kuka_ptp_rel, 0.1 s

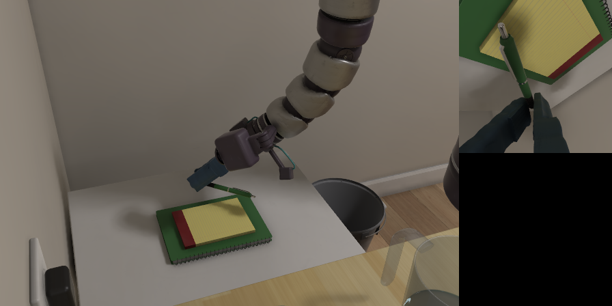R joints 22 23 -8 27 8 -16 27, 670 -217 672, 68 -26 -68, 56 79 25, 8. Torso joints 144. Camera 878 534 1288, -29 -77 -57, -94 34 2

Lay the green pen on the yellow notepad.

PTP_REL {A1 0.99, A2 0.18, A3 -0.71, A4 -0.33, A5 -2.68, A6 0.09, A7 0.16}
GRIP(6.1)
